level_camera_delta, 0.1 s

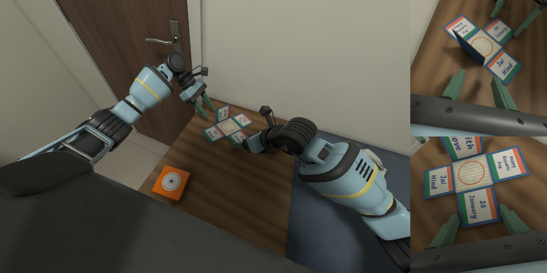R 153 429 306, -30 80 51, 86 1 50, 76. L 11 392 440, 58 76 -29, -46 1 -89, 50. Base. Camera 448, 0 80 61, 100 0 0

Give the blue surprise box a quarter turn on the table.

R485501493500519500494 L500500500 B500500500
